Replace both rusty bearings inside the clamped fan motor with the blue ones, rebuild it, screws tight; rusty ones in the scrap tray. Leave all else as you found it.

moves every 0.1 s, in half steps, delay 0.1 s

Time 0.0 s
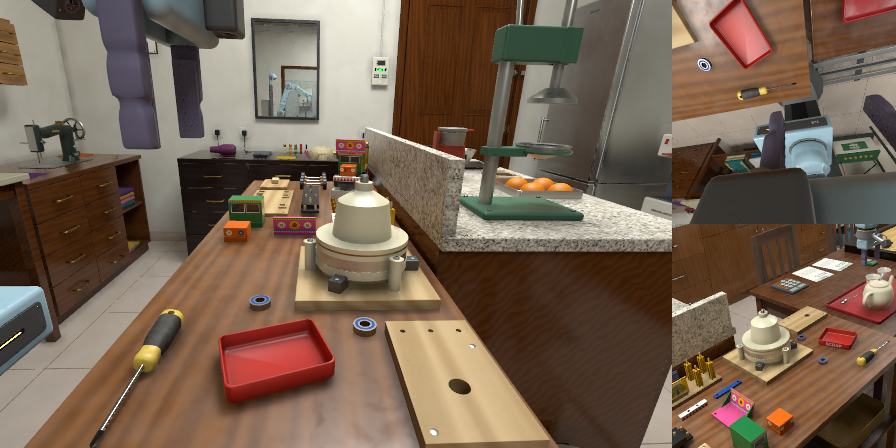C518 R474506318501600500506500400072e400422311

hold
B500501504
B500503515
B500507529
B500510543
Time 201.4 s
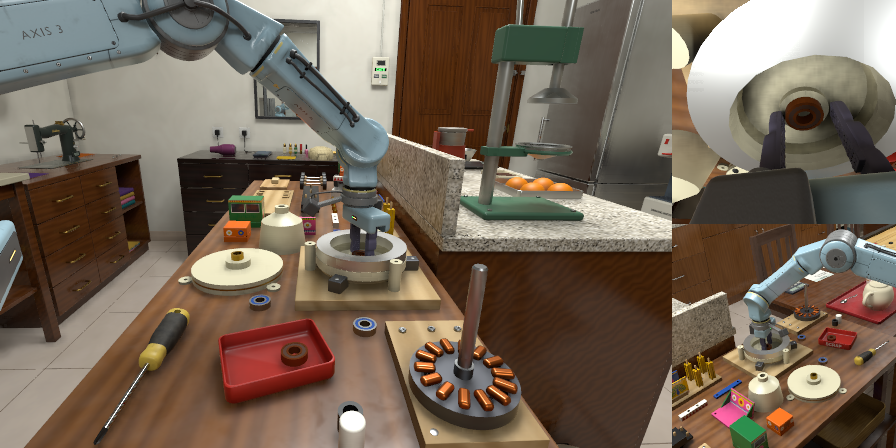C518 R513568410500600500546500411038e451473381

hold
R502500499500500500462
hold
hold
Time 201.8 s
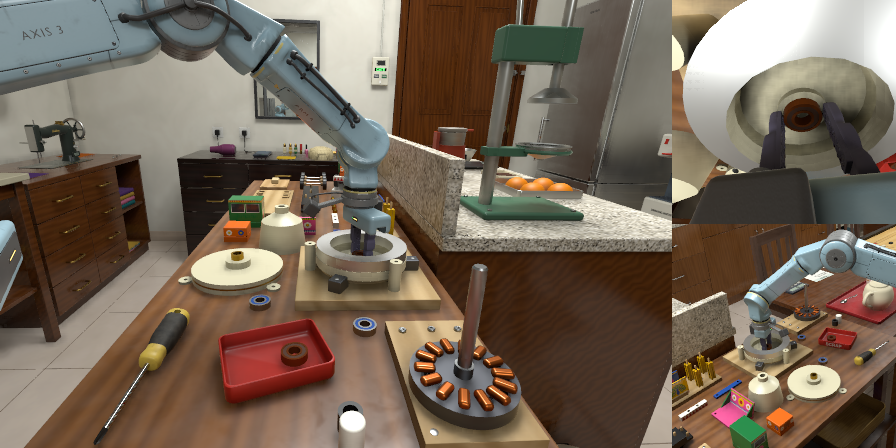C518 R513568410500600500546500411035e451473381

hold
hold
hold
R502482499
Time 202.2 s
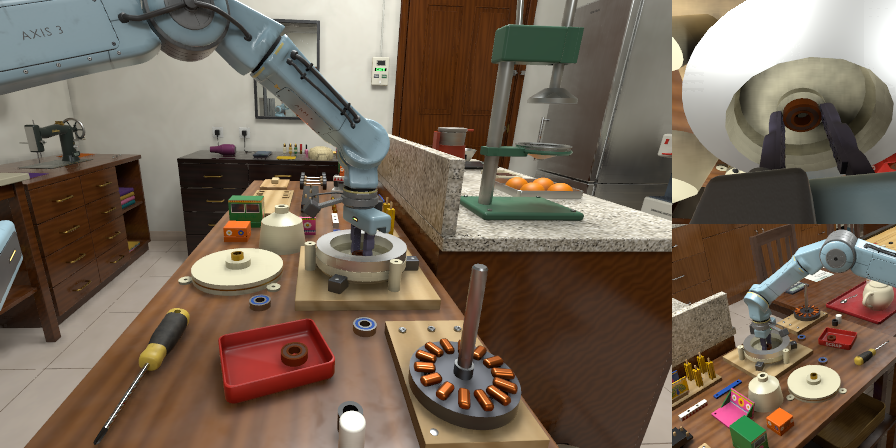C518 R513568410500600500546500411034e451473380

R502464499
R500442500499500498500e483466504
R496438498
R487454484498496501500
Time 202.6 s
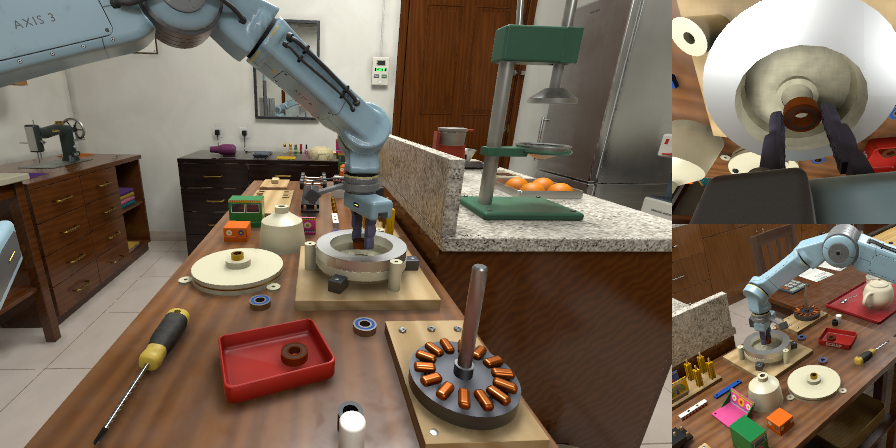C518 R513559410500600500546500411034e449469380

R478466461500494500500
R465476435500488500500
R453484417500484500500
R447498406501480502500
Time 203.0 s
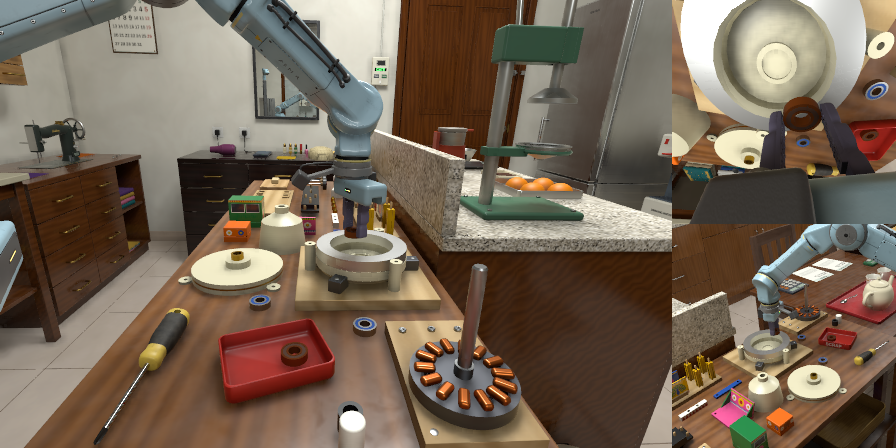C518 R506552397501600500553500415034e445453373

R447508406500478503500
R447516406498476501500
R447520409500476500500
R448524408500476500500
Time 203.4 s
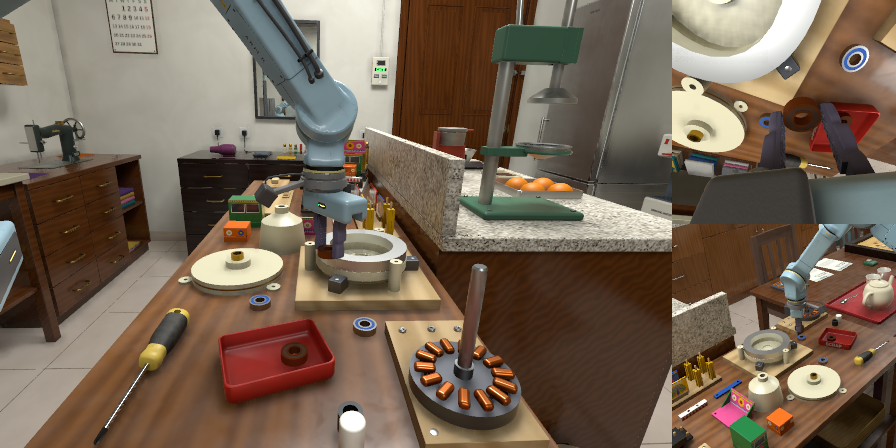C518 R495555377500600500567500426034e443443360

R447526406500474500500
R447528406500476500500
R448528411500478500500
R453524417500482500500
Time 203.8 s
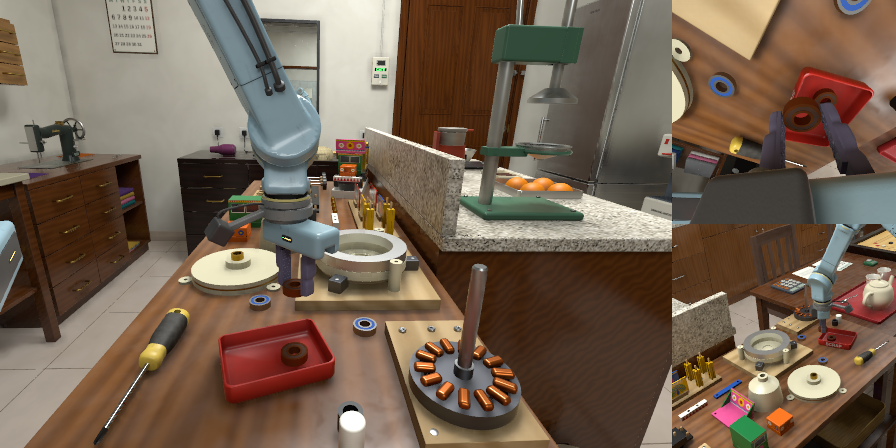C518 R483562357500600500579500439034e444440347

R458518426500486500500
R468514441498490501500
R476510458498494501500
R488504479
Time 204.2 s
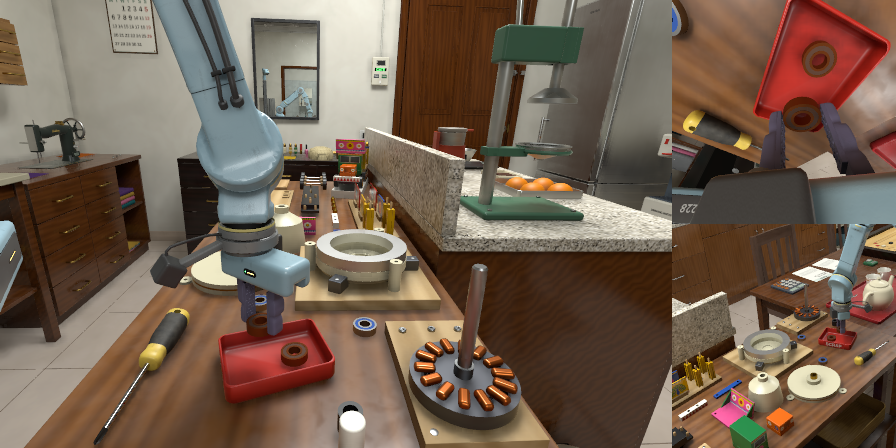C518 R476565345500600500584500446034e444439339

hold
hold
hold
R500518503
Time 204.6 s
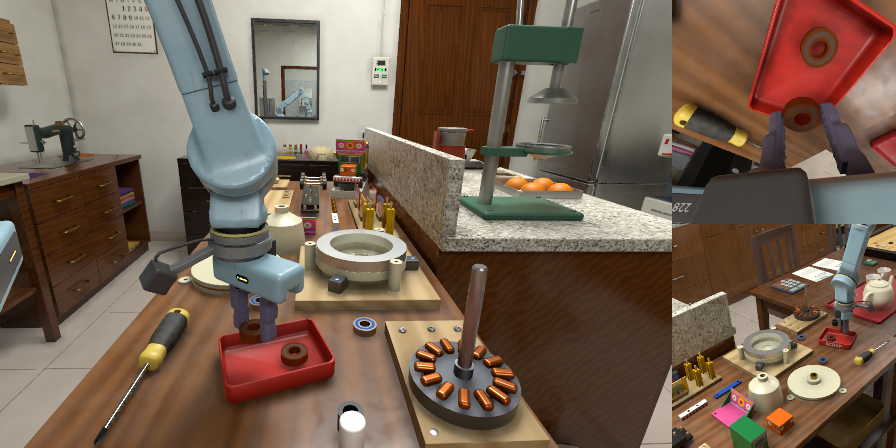C518 R475565343500600500584500446034e444439338

R501538504
R503552503
R500552500
R500538500
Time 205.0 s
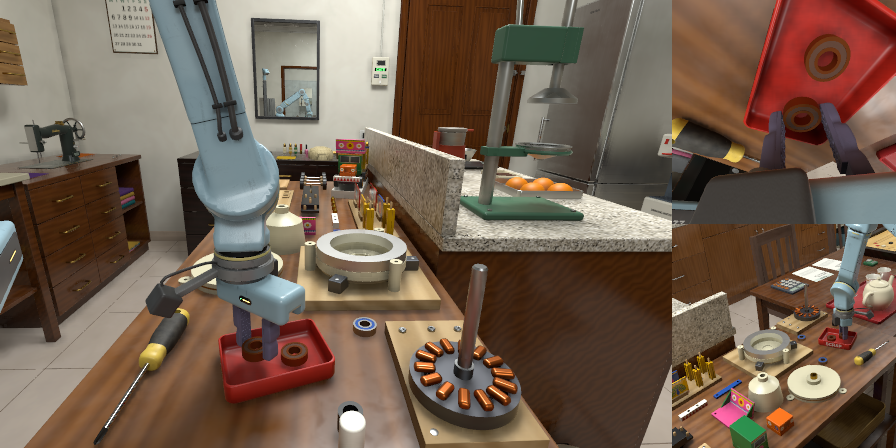C518 R475575343500600500584500446034e450446339

R500520500
hold
hold
hold
R500500500
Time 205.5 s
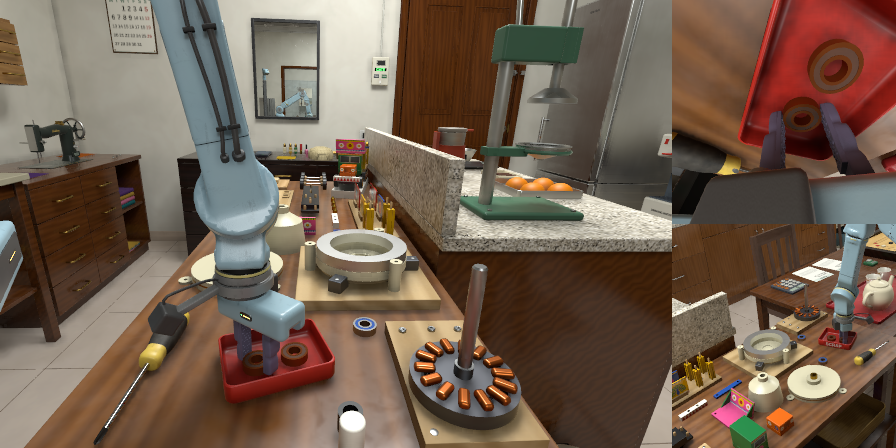C518 R476577343500600500584500446034e451448340

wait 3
R500500500500500500510
R500500500500500500508
hold
hold
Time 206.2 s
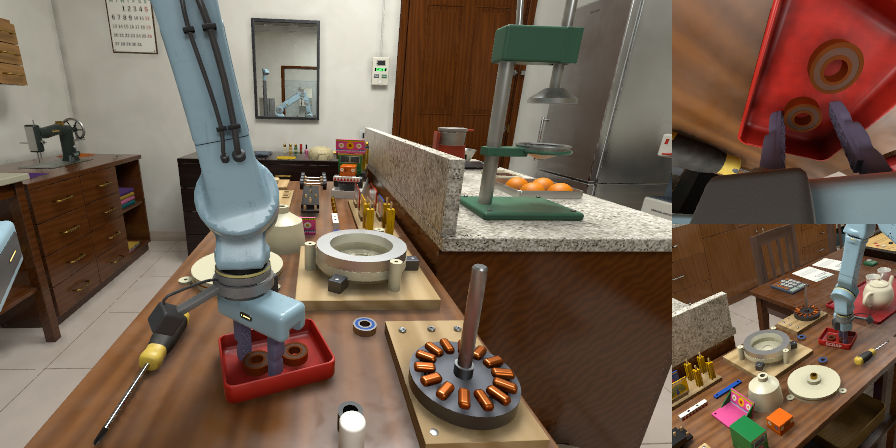C518 R476577343500600500584500446042e451448340

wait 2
R498500501
R497496503
R497482503
R500466503500502500500
R517458512500512500500
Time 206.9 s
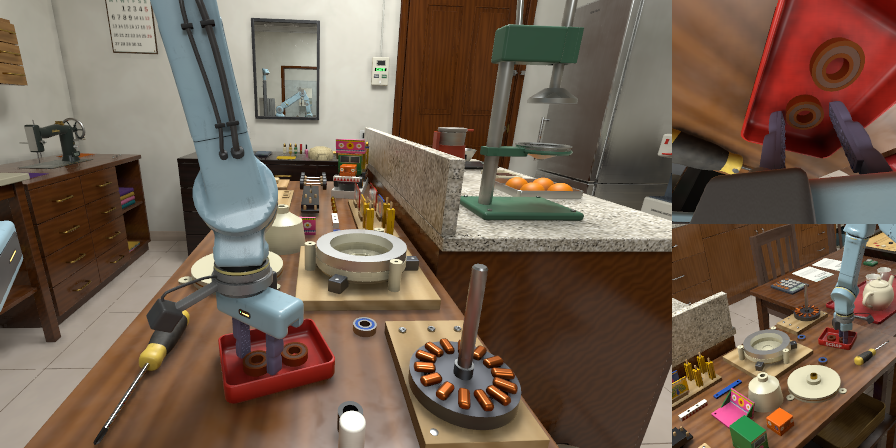C518 R475574344500600500584500446042e449445340

R541458526500526500504
R568460543500548500500
R587462553500570500504
R594474558500578500500
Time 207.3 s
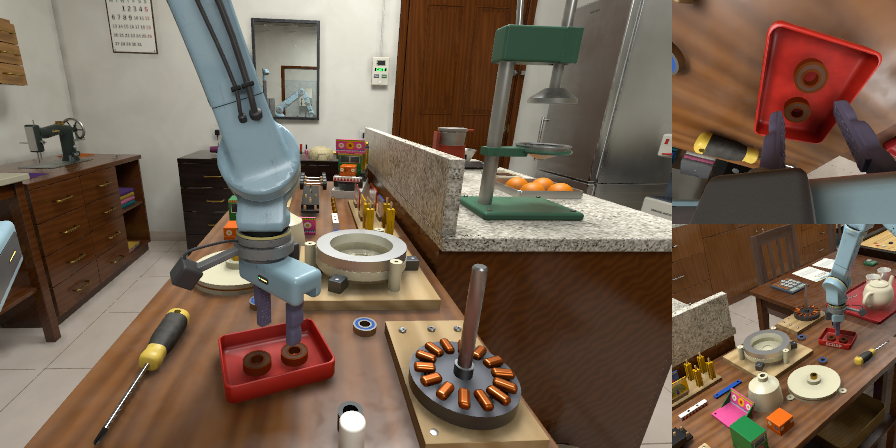C518 R486565350500600500566500425047e447443347

R594488558500580500500
R594502558500576500500
R588514555499566498500
R570524541499546498500
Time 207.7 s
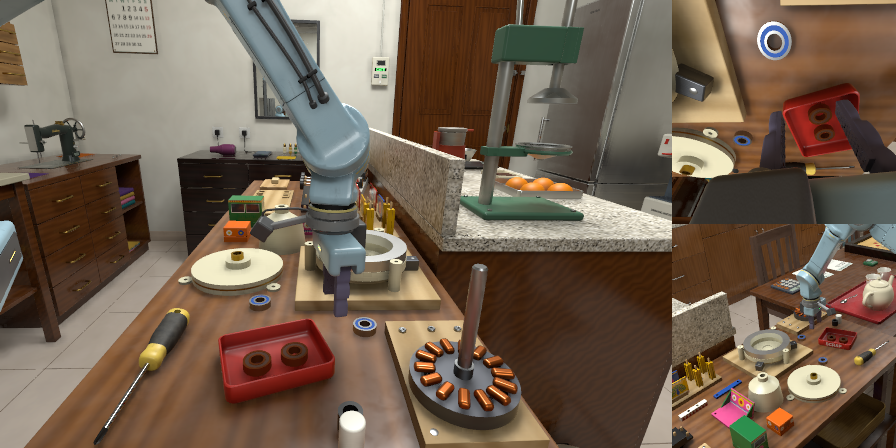C518 R504563361500600500520500402048e450451357

R547528529500528500500
R523530512500514500500
R508528504
R502518499
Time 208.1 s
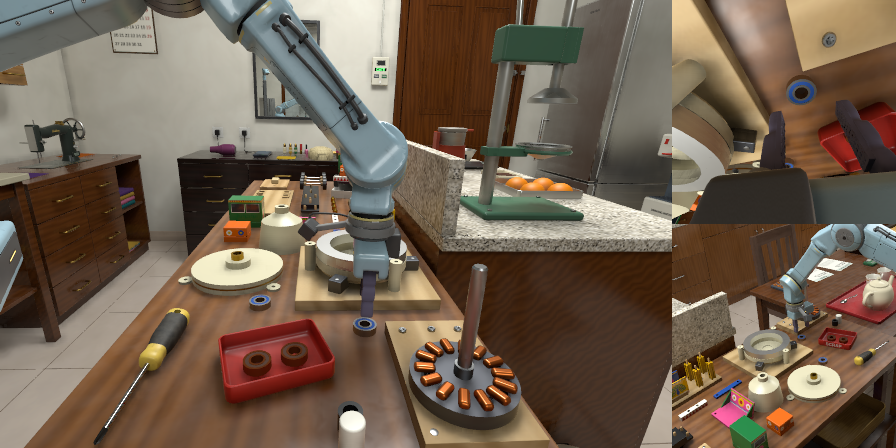C518 R515569368499600500495500400048e455464364

hold
hold
hold
R500516500
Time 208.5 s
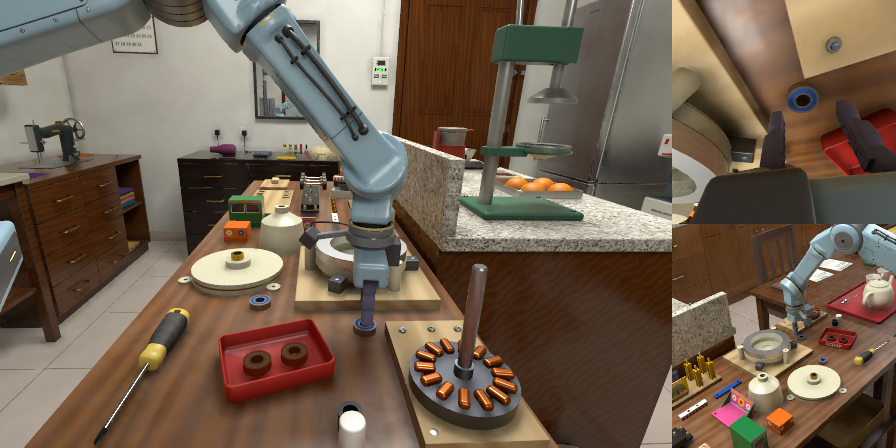C518 R515571368500600500495500400048e455464364

R500532500
R500534500
R497526497500500500491
R499512496
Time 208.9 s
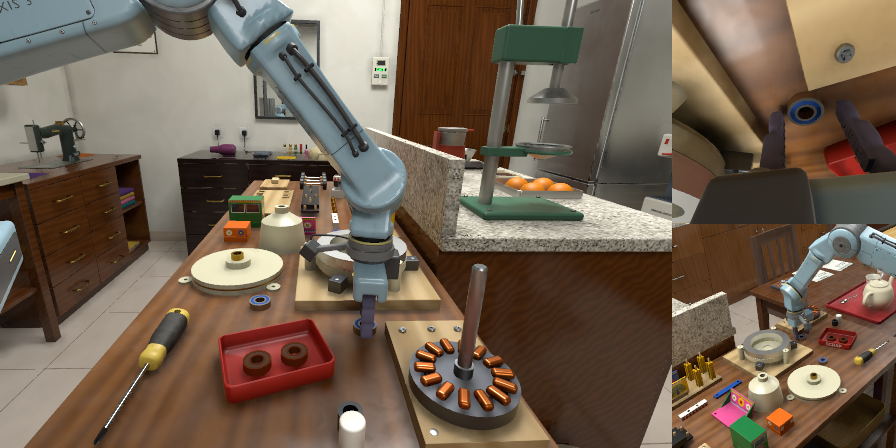C518 R515577368500600500495500400047e457468364

R501504494
hold
hold
R500500500500500500462
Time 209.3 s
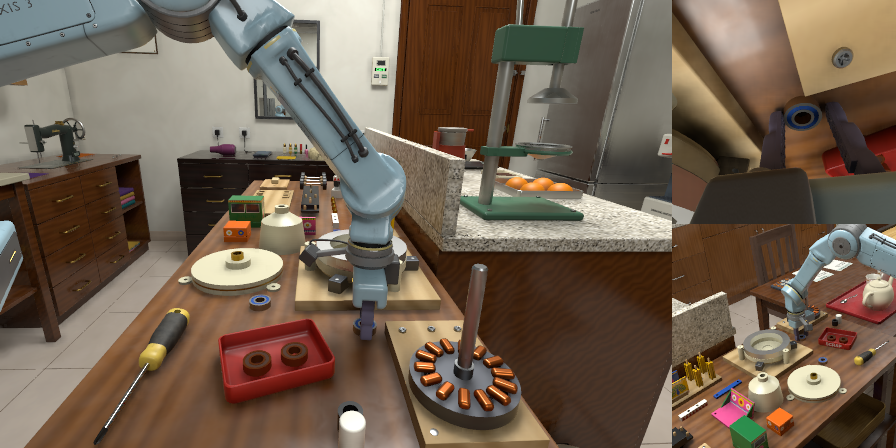C518 R515578367500600500495500400039e457469364

hold
hold
hold
hold
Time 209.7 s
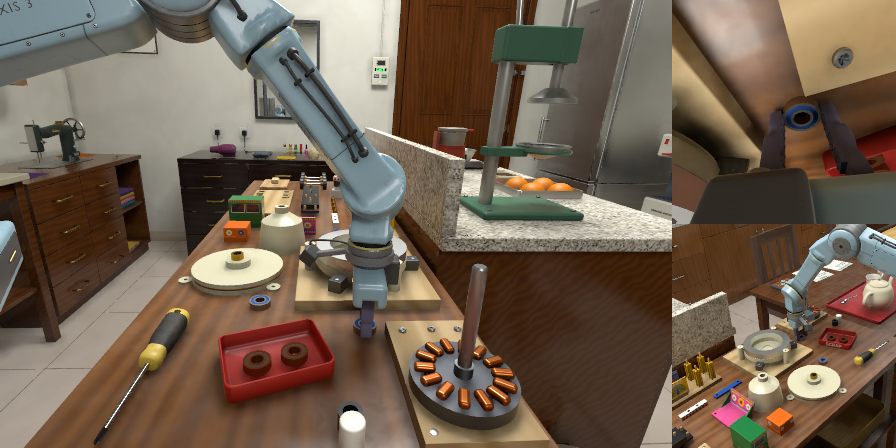C518 R515578367500600500495500400033e457469363

hold
R500488500
R500472503500498500500
R498444517500490500500
R499424534500482500500
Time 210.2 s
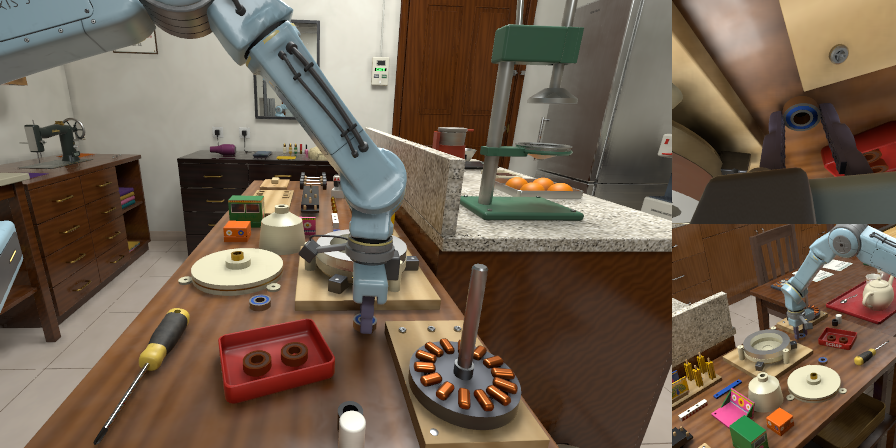C518 R515575367500600500496500400033e456467363

R498418561500472500500
R497424585500466500500
R498442602500462500500
R497460608500460500500
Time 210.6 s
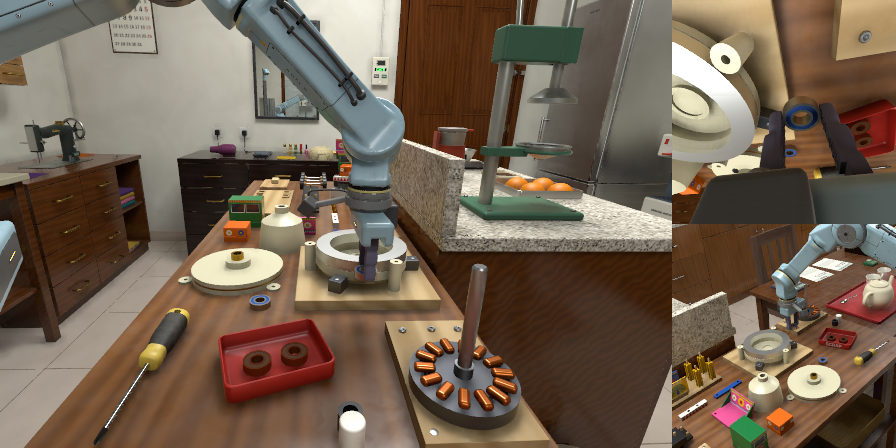C518 R514558380500600500515500401033e450458368

R497484608500464500500
R496500603500470500500
R498516579501480502500
R499526552501488502500
